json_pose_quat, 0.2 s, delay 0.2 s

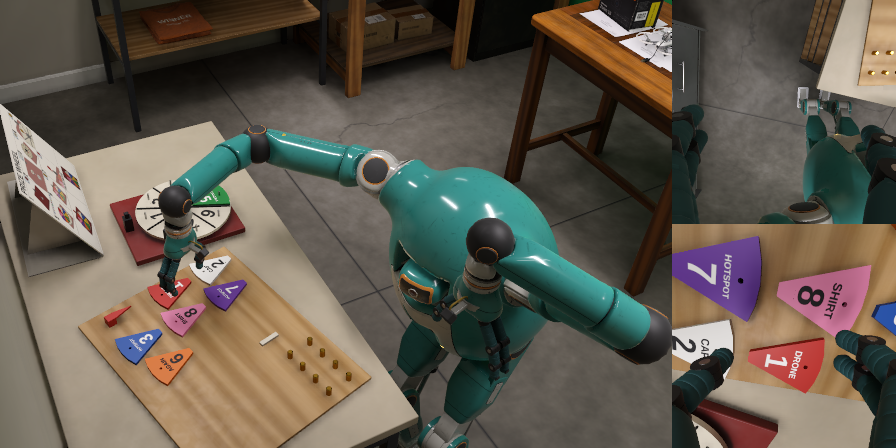R 511 -422 93, 1 0 -100, 94 33 1, 85, tips 0 -52 145, 12 51 147, -12 51 147. L 330 291 411, 0 0 -100, 0 -100 0, 126, tips 0 75 145, 12 -74 147, -12 -74 147. Base. Camera 1051 797 1426, -48 -58 -67, -79 62 3
{"right": {"position": [0.511, -0.422, 0.093], "rotation": [0.004, 0.578, 0.816, 0.003], "gripper": 0.085, "thumb": [0.000, -0.052, 0.145], "index": [0.012, 0.051, 0.147], "middle": [-0.012, 0.051, 0.147]}, "left": {"position": [0.330, 0.291, 0.411], "rotation": [0.001, 1.000, 0.000, -0.001], "gripper": 0.126, "thumb": [0.000, 0.075, 0.145], "index": [0.012, -0.074, 0.147], "middle": [-0.012, -0.074, 0.147]}, "base": [0.000, 0.000, 0.000]}

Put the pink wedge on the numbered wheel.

{"right": {"position": [0.560, -0.367, 0.072], "rotation": [0.000, 0.281, 0.960, -0.005], "gripper": 0.086}}
